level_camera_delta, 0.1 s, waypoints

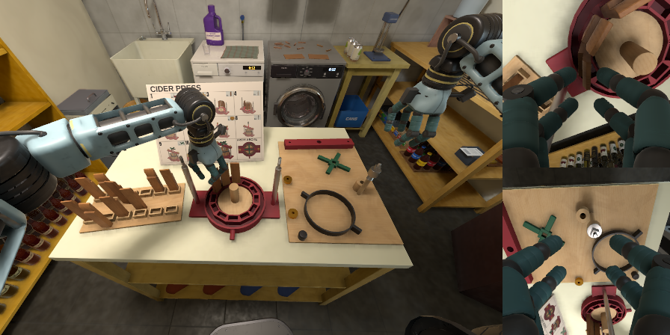R 396 322 412, -1 100 -1, -5 -1 -100, 45, tips 19 -30 131, 19 30 131, -19 30 131, -19 -30 131. L -123 441 374, -2 100 2, 86 2 -52, 19, tips 19 18 131, 19 -17 131, -19 -16 131, -19 16 131. Base. Head -6 48. Camera 1425, 0 74 67, 100 0 0

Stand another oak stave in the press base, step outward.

R500500500500500500499t500499500i500500500m500500500r500501499 L484458521500486500501t500500500i500500500m500499500r500501500 B500500500
